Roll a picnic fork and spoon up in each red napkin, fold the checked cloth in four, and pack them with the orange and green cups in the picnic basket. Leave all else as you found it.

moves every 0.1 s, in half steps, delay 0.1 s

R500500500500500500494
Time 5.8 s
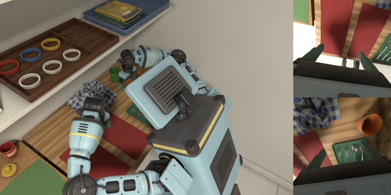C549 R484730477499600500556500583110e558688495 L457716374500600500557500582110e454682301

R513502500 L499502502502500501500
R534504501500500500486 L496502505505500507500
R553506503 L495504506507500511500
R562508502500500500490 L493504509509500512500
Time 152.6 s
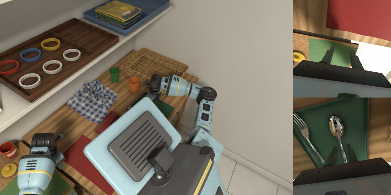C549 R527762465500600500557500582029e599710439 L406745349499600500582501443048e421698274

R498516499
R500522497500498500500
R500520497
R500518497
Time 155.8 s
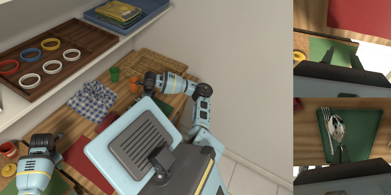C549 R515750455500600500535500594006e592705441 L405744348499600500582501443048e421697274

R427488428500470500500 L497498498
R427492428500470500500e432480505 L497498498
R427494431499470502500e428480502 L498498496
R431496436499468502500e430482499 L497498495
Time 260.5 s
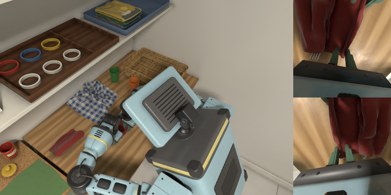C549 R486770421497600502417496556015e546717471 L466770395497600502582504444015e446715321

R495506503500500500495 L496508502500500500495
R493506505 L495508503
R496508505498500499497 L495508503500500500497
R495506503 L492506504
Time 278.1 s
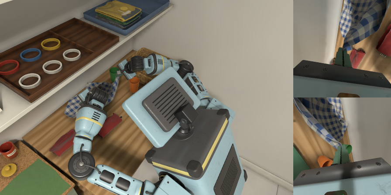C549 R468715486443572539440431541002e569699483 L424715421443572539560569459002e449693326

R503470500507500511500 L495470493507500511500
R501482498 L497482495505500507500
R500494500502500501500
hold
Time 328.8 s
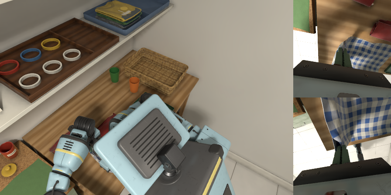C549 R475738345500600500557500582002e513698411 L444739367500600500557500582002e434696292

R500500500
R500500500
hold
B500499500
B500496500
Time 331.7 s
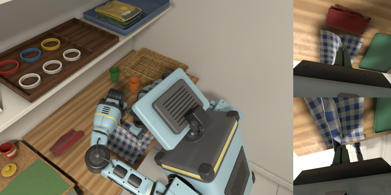C549 R504738387501600500557500582002e542698453 L473738409500600500557500582002e463696335

R503506502499500502500 L503506502499500502500
R507514508496500502500 L507514508496500502500
R509520512495500503500 L510520510495500503500
R510522513495500503500 L509522512495500503500
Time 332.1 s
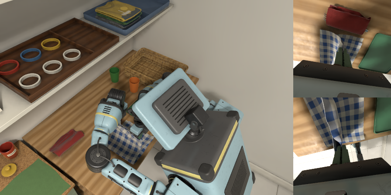C549 R505740388500600499557501582002e543700454 L474740410499600499557502582002e463697336

R510524513495500503500 L510524513495500503500
R510526513493500505500 L510526513495498503500
R512528514493498505500 L512528514493500505500
R510530516493498505500 L512528514493500505500
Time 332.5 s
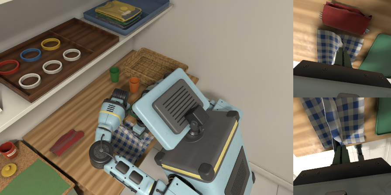C549 R507745391496600494557507582002e547705460 L477745413497600494557507582002e465699341

R510530516493500505500 L512528514493500505500
R510528516493500505500 L509528515493500505500
R512528514493500505500 L509530515493500505500
R510528513493500505500 L510528513493500505500
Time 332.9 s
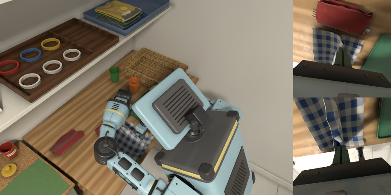C549 R509751394493599490556512582002e553710466 L479751416493599490556512582002e469701347

R509526512495500503500 L510526513495500503500
R509524512495500503500 L509524512495500503500
R507522511495500503500 L507522511496500505500
R505518509496500502500 L504516508496500505500
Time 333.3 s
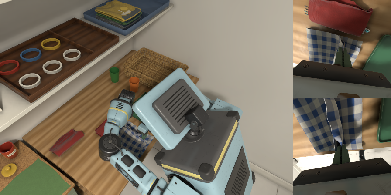C549 R512757397489598485555518581002e558716470 L481757419490598485556518581002e472704352

R503510505497500500500 L503510505
hold
hold
hold
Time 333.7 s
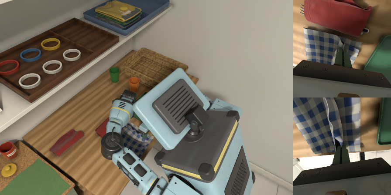C549 R512760399489598483555521581002e561718472 L482760420488598483555521581002e474705355

R503502502498500503500 L503504502497500500500
R505506507496500505500 L505508507495500503500e515498517
R505510509493502505500 L508512509493500505500e520496520
R507512511492502504500 L507512511493500505500
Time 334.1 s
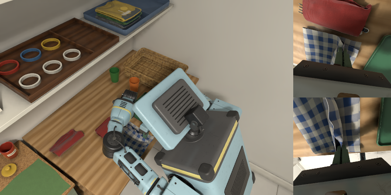C549 R513761400486597481555524580002e562719473 L482761421487597480555524580002e475705356

R507514511493500505500 L507514511493500505500
R507516511492500507500 L508516509492500507500
R507516511491500505500 L508516509489500507500
R507514511491500505500 L507516511491500505500
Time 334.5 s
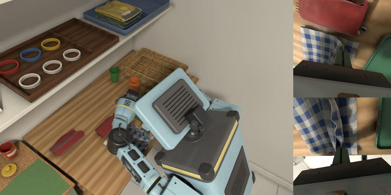C549 R515764402482595475554531578002e569723476 L484764423483595475554531579002e480706361

R507514508492500507500 L505514509492500507500
R503512505493500505500 L503510505493500505500
R502508504496500502500e515500507
R500502500 L500502500
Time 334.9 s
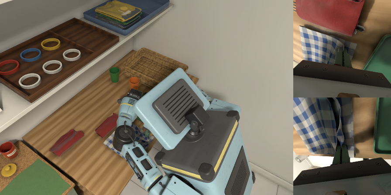C549 R516767403479593470553537577002e576726479 L485767425479593469552537577002e486708366

hold
hold
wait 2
L502500501
L500500503
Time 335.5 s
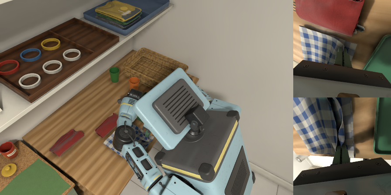C549 R516767403479593470553537576002e576726479 L485767425479593469553537577002e486708366

hold
hold
hold
R505500507505500497515 L503502505505500497516
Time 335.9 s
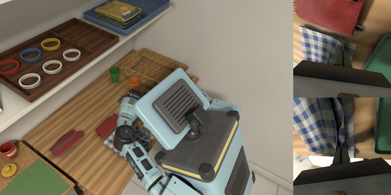C549 R516767403479593470553537576002e576726479 L485767425480593469553537577002e487708367

R509500512511500493500 L507502508509502495500
R505500509 L503500505508502496500
R500500503504500498500 L502500501
hold
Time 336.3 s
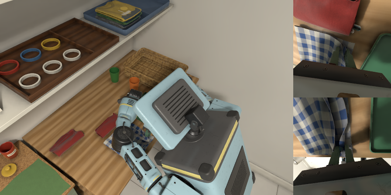C549 R517767405482595474554532578017e575724479 L486767426482595474554531578018e485708365

hold
hold
R505500507501500498500 L505500507502498497500
R510500513504498495503 L509500515504498495500
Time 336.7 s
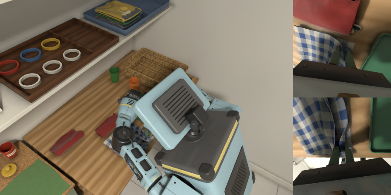C549 R517767405482595475554531578017e574724479 L486767427482595475554531578018e485708365

R512500517505498494500 L512500520507500495500
R515500520508500493500 L514498521509500495500
R516496522508500493500 L516494522509500495500
R516492522508500493500 L517490524509500495503
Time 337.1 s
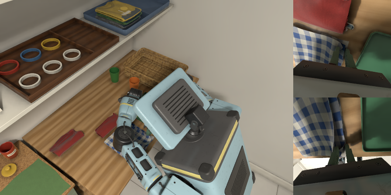C549 R520767409486597479555525580020e576723480 L489767431486597480555524580018e486709366

R514486518511500493500 L514486518509500492500
R510480513511500493500 L509480512509500492500
R503478505509500495500 L503478505509500495500
R500476503507500495503 L503478502508500496500
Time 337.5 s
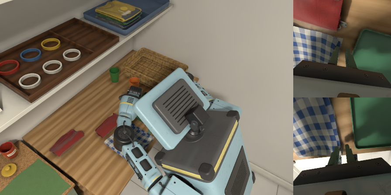C549 R522763413491599486556516581020e576719480 L491763435491599487556516581021e486708366

R502476501507500495500 L502476501505500497500
R502476501505500497500 L499476502505500497503e492480494
R500478500505500497500 L499478502505500497500e492480491
R499480502 L500480500504500495500e494488495
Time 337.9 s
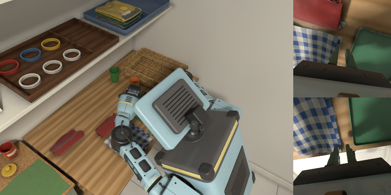C549 R523758413494599491556511582023e572715479 L491758435494599491556511582025e484705364

R500488500501500498500 Le497496498
L500496500
hold
hold
hold
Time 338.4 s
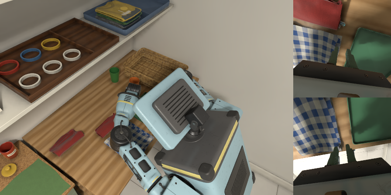C549 R522756413495600492556509582023e571713478 L492756435496600493556509582024e483704363

hold
R494504495502500501507 L496504492502500501506
R487506490502500501517 L492508484502500501516
R485510486 L489512479
R485516486501500498500 L489514481
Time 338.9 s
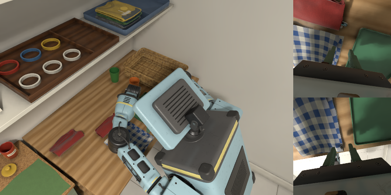C549 R521756412495600493556509582040e569713478 L491757433495600493556508582041e481704361

R487520487 L491518485
R491520488 L493522487
R496522492 L495524491499500502500
R497520495 L497520495
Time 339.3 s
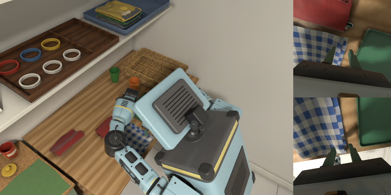C549 R518761409496600493556508582040e566715475 L489762429495600493556509582040e477706358

L498510499
R500504500
L500500500
hold
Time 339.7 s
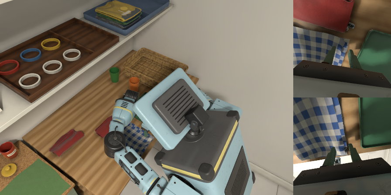C549 R518763409496600493556508582040e565717475 L488764429494600493556509582040e477708358

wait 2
R497506498499500502506 L502508497501500498506
R495512496499500502507e497500498 L502514494501500498508
R497516498 L501518496
R498516499 L501518498
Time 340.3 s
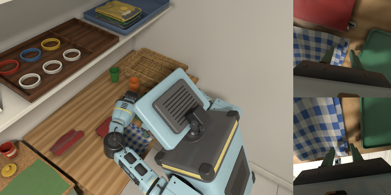C549 R518765408495600493556509582047e565717475 L489765428495600493556508582048e476709357

R498518499 L501516498
R500516500 L500514500
R500510500 L500510500
hold
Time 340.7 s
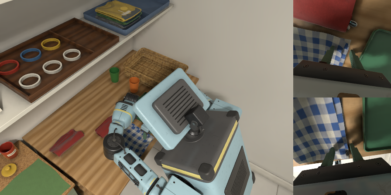C549 R517768408495600493556509582047e565719475 L489769428495600493556508582048e476711357

L500500500
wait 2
R500502500 L500502500
R500506500 L500506500
R500508500 L500510500
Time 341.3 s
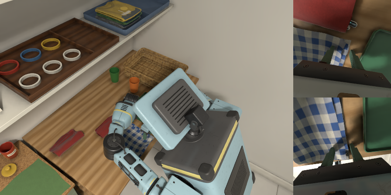C549 R517769408495600493556509582047e565720475 L489769428495600493556508582048e476711357

R498506499 L500510500
R498506499 L498510499498500499500
R500508500500500500495 L498510499498500499495
R498508499 L498508496
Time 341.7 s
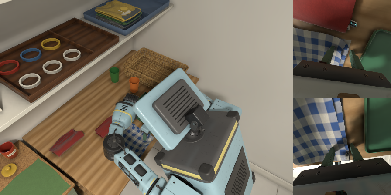C549 R517770408495600493556509582047e565720475 L489770428496600494556508582048e476712357

R495508493499500502495 L497508495499500502493
R493506492 L495508493
R493504492497500500493 L495508493497500500494
R493504492 L493508492
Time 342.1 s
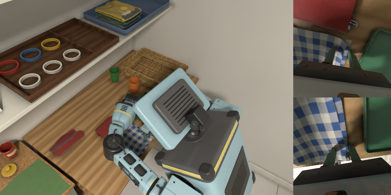C549 R517770408495600494557508582038e564720474 L489770428495600494556508582039e475712357

R495506493499500502495 L495508493498500499495
R495506493 L493508492
R495504493498498499494 L495508493501500498495
R495506493 L495508493
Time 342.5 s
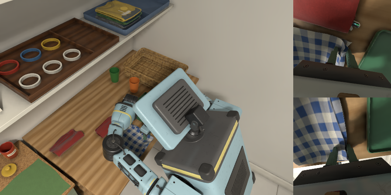C549 R516770407494600494557508582029e563721473 L488770427495600493556509582028e475712356

R497506495500500500494 L497508495500500500495
R497506495 L495508493
R497506495500500500495 L495508493498500499494
R497506495 L495508493
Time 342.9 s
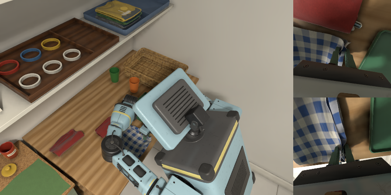C549 R515770405494600493556509582018e562721473 L487770426495600493556508582019e474711355

R498506496498500499495 L494508495500500500494
R497506495 L492508494
R497506495501500498497 L492508494498500499494
R497506495 L493508492
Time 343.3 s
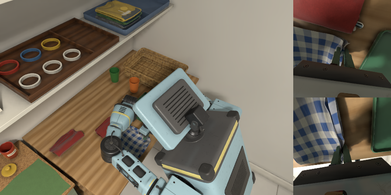C549 R515770404494600493556509582008e561721472 L487770425495600494557508582013e473711354

R498508496 L493508492500498500494
hold
R500506497
R500506497498500499490
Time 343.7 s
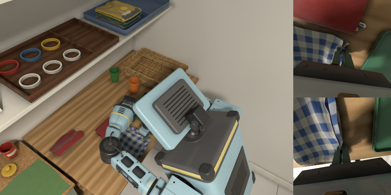C549 R514770404494600494556509582005e560721471 L486769424495600494556508582011e472712353

hold
hold
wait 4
R501496498 L494500498
R500484497500498497500 L495488496
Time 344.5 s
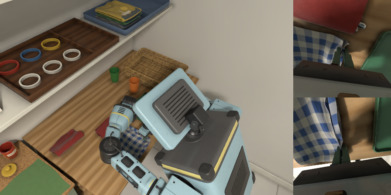C549 R514770404494600493556509582004e560721471 L486769424495600493556508582011e472712353

R498474496501498496500 L495478496501500498500
R498468496502500497500 L495470496
R497464495 L495464493501502498500
R495460493502500497500 L493460492501502498500
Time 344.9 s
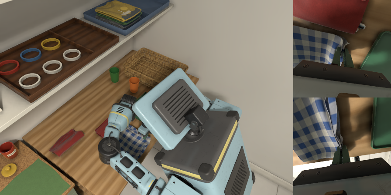C549 R514765403496600494556507583004e558718470 L485765423496600494556507582011e471710352

R495458491502500497500 L493460492502500497500
R495458491504500498500 L493460489
R495460491 L491458488504500498500
R493460489502500497500 L491458488e491472483
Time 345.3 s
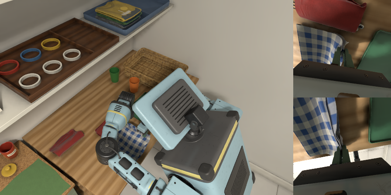C549 R513756401498600496556505583004e555712468 L484756421498600495557505582011e469706349

R491462488502500497500 L490462487501500498500
R491462488504500498500 L489462489502500497500
R491466488 L490468487
R490468487501500498500 L490470487503498500500
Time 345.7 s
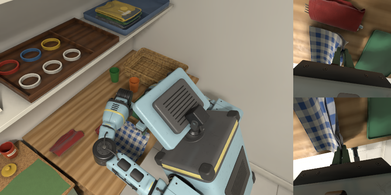C549 R511747399499600498556502583004e551707464 L482747418499600498557502582011e467701345

R491474488501500498500 L493472489503500500500
R495478491 L493476489
R498488493501500498500
R500496497 L498498499
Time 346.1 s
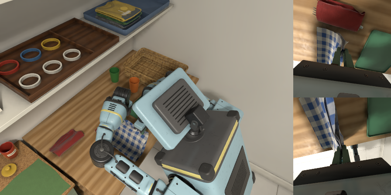C549 R509741396500600499556501583004e548703461 L480741415500600499557501582011e466698342

hold
hold
hold
hold
R495488493e498482496 L497488498
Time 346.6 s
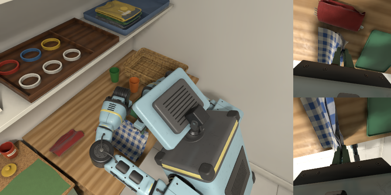C549 R509741396501600499556500583004e548702461 L480741415500600499557501582011e466698342

R491476488e496462489 L495476493503498500500e500498497
R490470487502500501500e494464485 L493468492e497488488
R490466487 L492464491
R493466489 L492464491
